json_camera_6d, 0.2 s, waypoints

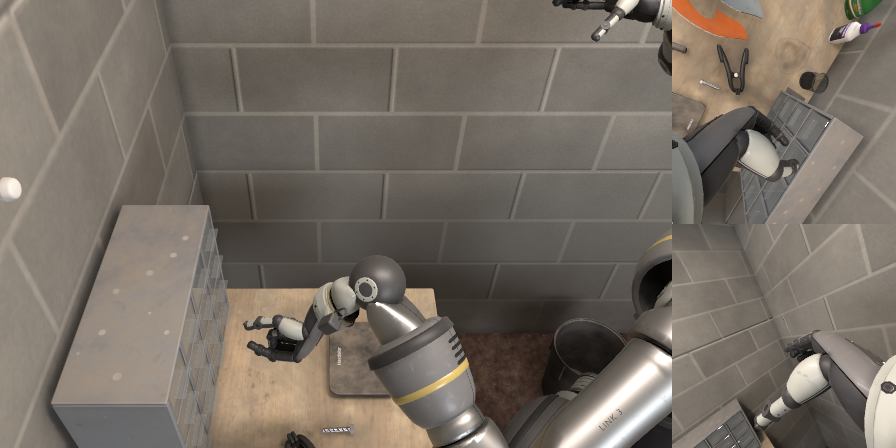R 368 -320 930, -90 45 0, -40 -81 43, 81, tips 13 -10 103, 18 89 104, 3 90 105, -11 90 102, -24 88 86. L -116 157 860, -98 -5 20, -6 -86 -51, 12, tips 12 -22 104, 13 -56 105, 5 -37 62, -8 -34 56, -18 -33 50. Camera 1064, 0 -71 -70
{"right": {"position": [0.368, -0.320, 0.930], "rotation": [-0.191, -0.387, -0.902, -0.402, -0.807, 0.431], "gripper": 0.081, "thumb": [0.013, -0.010, 0.103], "index": [0.018, 0.089, 0.104], "middle": [0.003, 0.090, 0.105], "ring": [-0.011, 0.090, 0.102], "little": [-0.024, 0.088, 0.086]}, "left": {"position": [-0.116, 0.157, 0.860], "rotation": [-0.199, 0.512, -0.835, -0.060, -0.857, -0.512], "gripper": 0.012, "thumb": [0.012, -0.022, 0.104], "index": [0.013, -0.056, 0.105], "middle": [0.005, -0.037, 0.062], "ring": [-0.008, -0.034, 0.056], "little": [-0.018, -0.033, 0.050]}}

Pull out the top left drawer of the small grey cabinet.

{"right": {"position": [0.368, -0.320, 0.930], "rotation": [-0.190, -0.387, -0.902, -0.403, -0.808, 0.431], "gripper": 0.081, "thumb": [0.013, -0.010, 0.103], "index": [0.018, 0.089, 0.104], "middle": [0.003, 0.090, 0.105], "ring": [-0.011, 0.090, 0.102], "little": [-0.024, 0.088, 0.086]}, "left": {"position": [-0.144, 0.192, 0.881], "rotation": [-0.107, 0.615, -0.781, -0.138, -0.787, -0.601], "gripper": 0.012, "thumb": [0.012, -0.022, 0.104], "index": [0.013, -0.057, 0.105], "middle": [0.005, -0.037, 0.062], "ring": [-0.009, -0.034, 0.054], "little": [-0.018, -0.033, 0.050]}}
